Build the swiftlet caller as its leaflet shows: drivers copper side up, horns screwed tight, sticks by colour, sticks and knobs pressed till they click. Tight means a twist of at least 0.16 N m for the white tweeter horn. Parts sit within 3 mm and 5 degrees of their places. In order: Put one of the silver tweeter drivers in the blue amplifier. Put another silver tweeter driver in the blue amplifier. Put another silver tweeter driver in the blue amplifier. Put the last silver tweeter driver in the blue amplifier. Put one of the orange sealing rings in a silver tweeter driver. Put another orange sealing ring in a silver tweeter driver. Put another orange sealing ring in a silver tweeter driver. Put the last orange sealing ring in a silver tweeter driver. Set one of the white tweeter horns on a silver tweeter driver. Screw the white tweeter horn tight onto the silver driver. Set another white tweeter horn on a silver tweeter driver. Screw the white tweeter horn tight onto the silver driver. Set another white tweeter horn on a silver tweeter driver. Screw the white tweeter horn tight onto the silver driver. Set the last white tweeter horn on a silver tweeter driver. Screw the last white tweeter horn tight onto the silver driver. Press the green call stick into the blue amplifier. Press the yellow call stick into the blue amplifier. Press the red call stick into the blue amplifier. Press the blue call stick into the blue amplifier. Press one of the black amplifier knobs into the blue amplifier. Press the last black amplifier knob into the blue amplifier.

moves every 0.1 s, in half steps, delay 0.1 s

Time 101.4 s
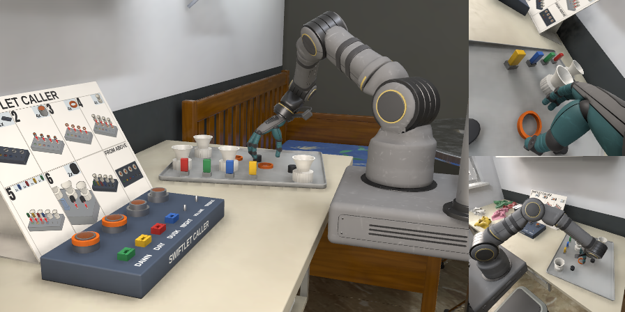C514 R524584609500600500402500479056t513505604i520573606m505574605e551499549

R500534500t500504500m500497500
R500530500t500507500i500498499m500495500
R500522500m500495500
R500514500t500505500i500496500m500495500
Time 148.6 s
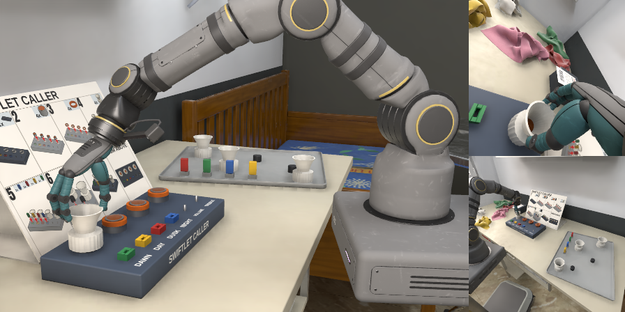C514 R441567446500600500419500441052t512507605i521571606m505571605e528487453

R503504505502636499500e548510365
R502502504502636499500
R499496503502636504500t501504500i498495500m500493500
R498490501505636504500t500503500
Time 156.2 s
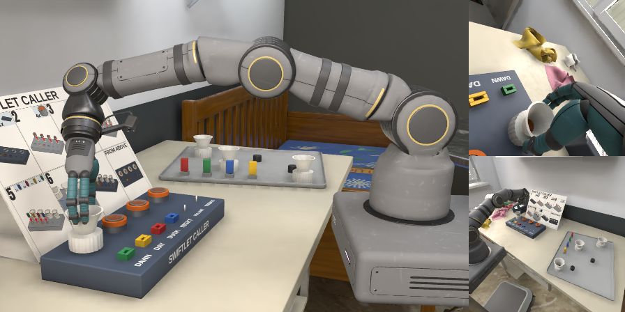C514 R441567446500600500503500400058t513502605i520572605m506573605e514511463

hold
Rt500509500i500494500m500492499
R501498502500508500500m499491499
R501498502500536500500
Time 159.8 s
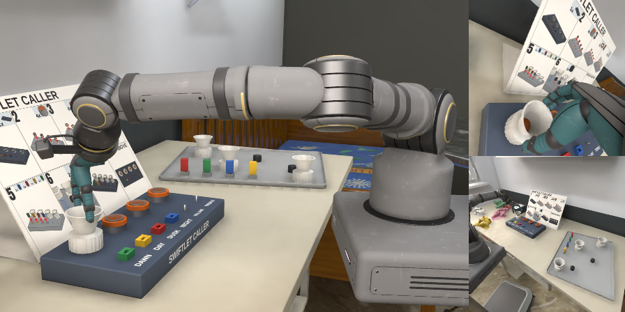C514 R441565446500600501457500590065t513500605i520578606m505578606e533515413

R539444586m500503500
R558458621500502500500m500501500e528446501
R570478639t500499500i500501500e525450505
R576492645e519454510
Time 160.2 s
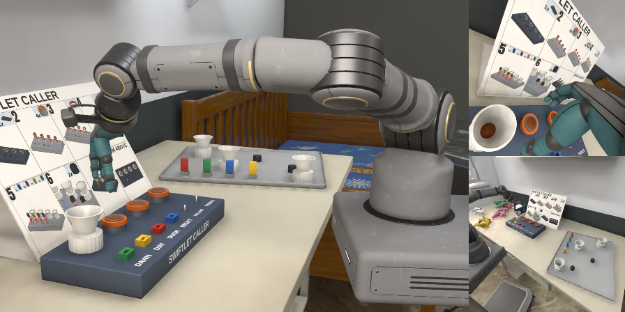C514 R448557460500600500457500590071t513498604i520581605m505582605e536508414

R581500645e512452518
R584502643500502500500e508450527
R586504642
R589506640
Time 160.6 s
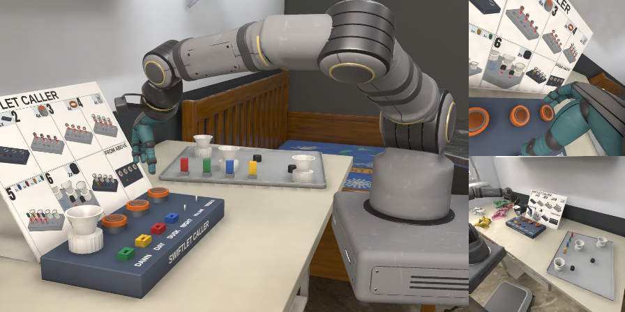C514 R461557484500600500458500591071t513498604i520581605m505581605e539499416

R590506638502502499500
R594504636
R595504635502504499500
R599504633
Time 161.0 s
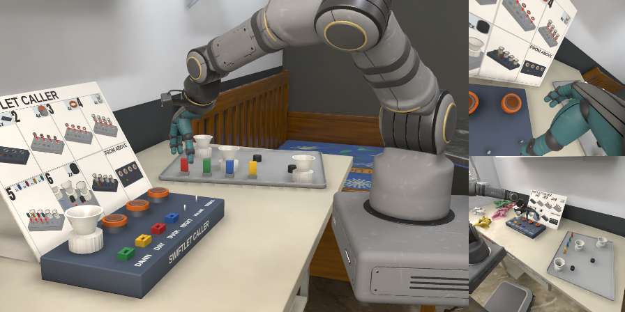C514 R477558507500600500459500591071t513498604i520581605m505581605e539489425

R602506629
R605506627500502500500
R607506626
R610504625500502500500
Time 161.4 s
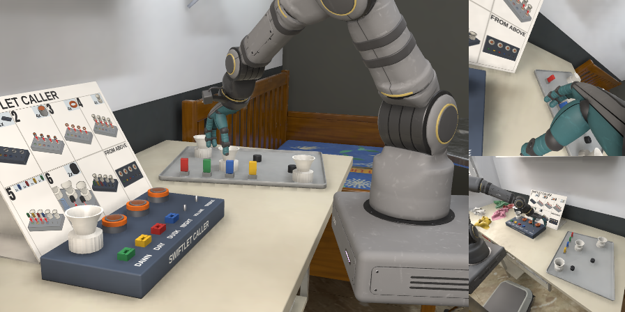C514 R494559528500600500460500592071t513498604i520581605m505581605e541479441

R612504624
R616502622500502500500
R617502621e542484603
R621504619502502499500e538494595
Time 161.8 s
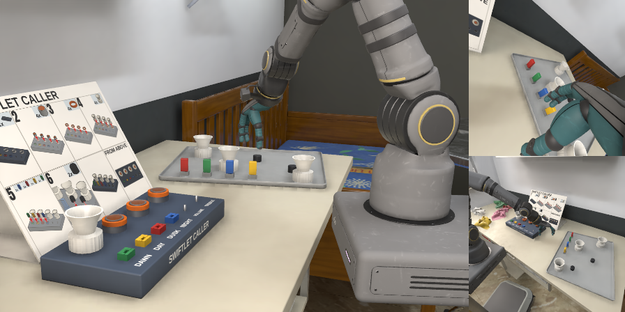C514 R514560548500600500461500592071t513498604i520581605m505581605e549471461

R624508617502502499500e530504593
R626516612e525514593
R624526608
R604538587501502502500
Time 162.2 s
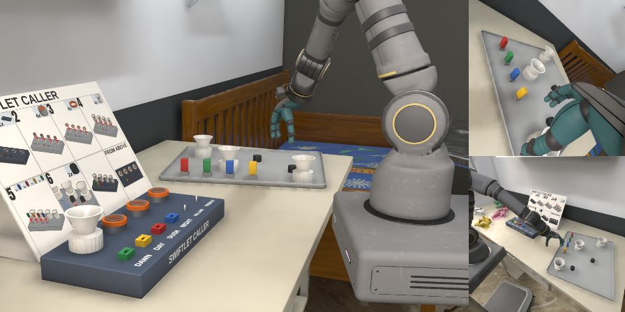C514 R534562567501600500461500592071t513498604i520581605m505581605e554471477

R577548563
R544544535
R522528515502502499500
hold
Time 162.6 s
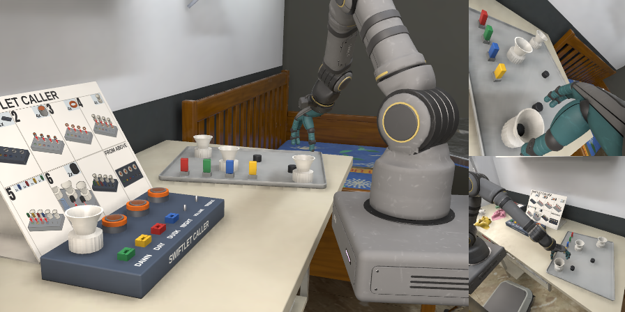C514 R547569577500600500462500592071t513498604i520581605m505581605e556476490

hold
hold
hold
hold
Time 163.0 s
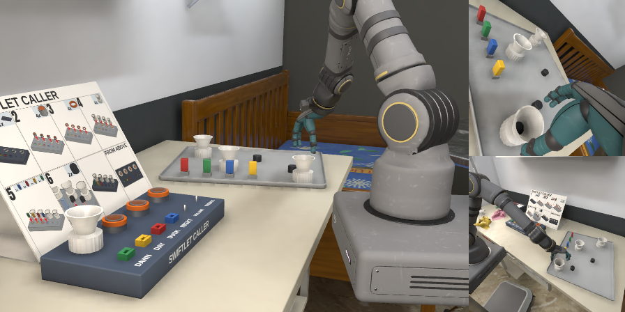C514 R547570577500600500463500593071t513498604i520581605m505581605e556476491

hold
R497498499
R496498500
hold
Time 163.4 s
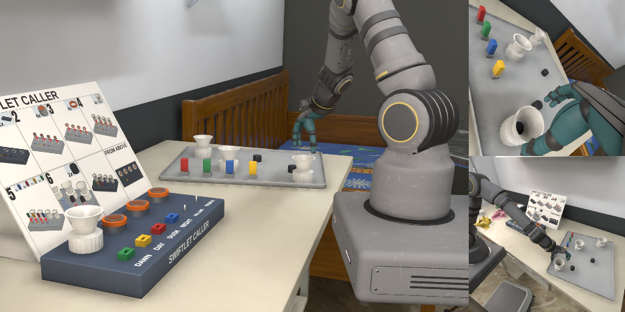C514 R547569577500600500463500593071t513498604i520581605m505581605e556476491

R497500499
hold
hold
hold
